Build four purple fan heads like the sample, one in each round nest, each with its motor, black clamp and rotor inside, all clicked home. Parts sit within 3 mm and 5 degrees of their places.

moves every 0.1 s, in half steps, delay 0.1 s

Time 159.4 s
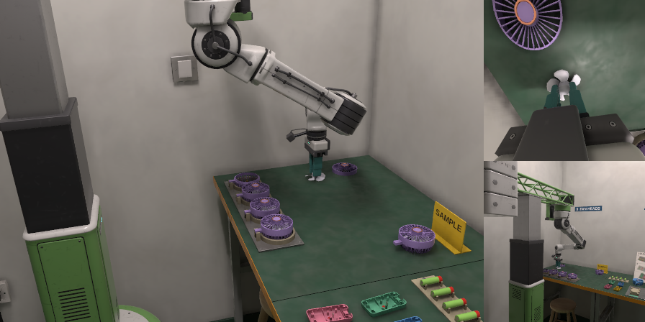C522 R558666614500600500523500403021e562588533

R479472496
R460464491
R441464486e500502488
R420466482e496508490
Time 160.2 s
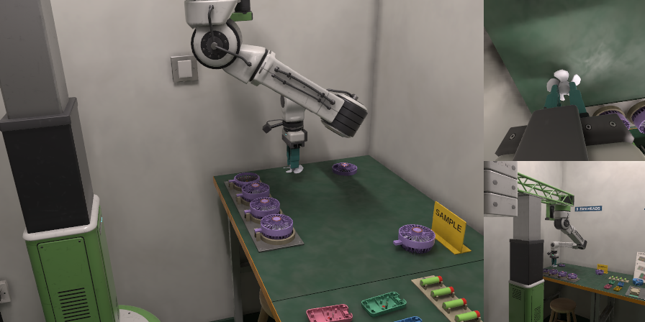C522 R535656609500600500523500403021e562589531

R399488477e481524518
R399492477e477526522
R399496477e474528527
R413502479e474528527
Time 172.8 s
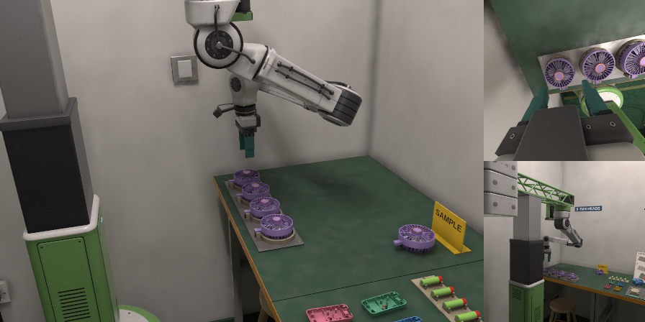C522 R499636596500600501523500403072e562585544

R503480483e516468499
R502492489e508482499
hold
hold
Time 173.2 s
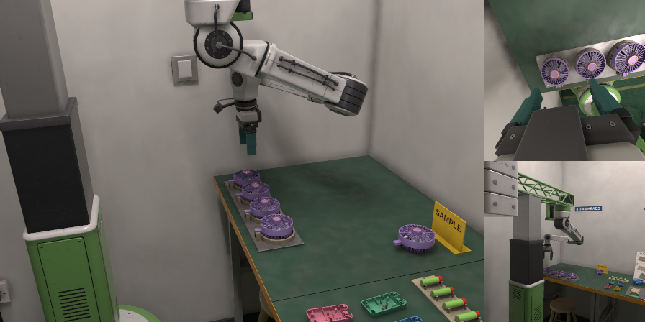C522 R499633593500600500522500403094e566579544

hold
hold
hold
hold
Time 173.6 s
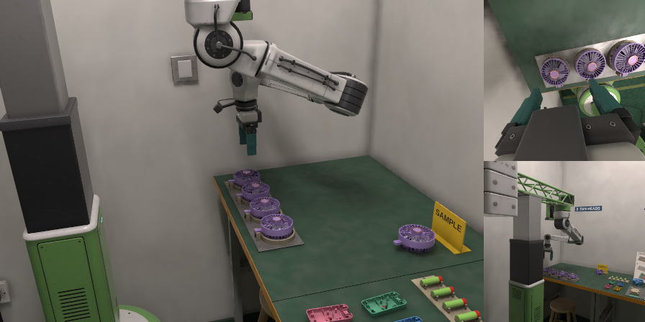C522 R499633593500600500522500403094e566579544

hold
hold
hold
hold
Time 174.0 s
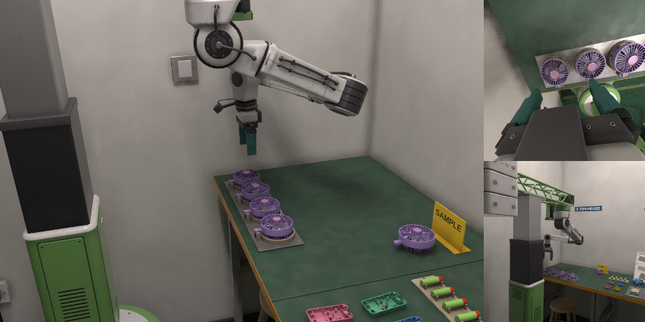C522 R499633593500600500522500403094e566579544

done
